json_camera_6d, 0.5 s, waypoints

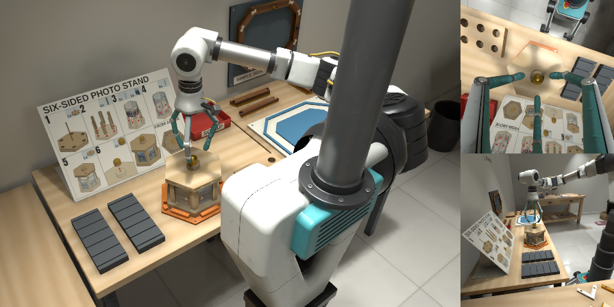R -106 -9 1170, -3 77 64, -92 23 -32, 62, tips 0 -38 199, 32 18 199, -32 19 199. Camera 937, 3 -76 -64
{"arm": {"position": [-0.106, -0.009, 1.170], "rotation": [0.393, 0.599, -0.697, -0.919, 0.231, -0.320], "gripper": 0.062, "thumb": [0.000, -0.038, 0.199], "index": [0.032, 0.018, 0.199], "middle": [-0.032, 0.019, 0.199]}}

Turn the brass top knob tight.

{"arm": {"position": [-0.056, -0.084, 1.109], "rotation": [0.393, 0.598, -0.698, -0.919, 0.232, -0.319], "gripper": 0.070, "thumb": [0.000, -0.042, 0.199], "index": [0.036, 0.021, 0.199], "middle": [-0.036, 0.021, 0.199]}}
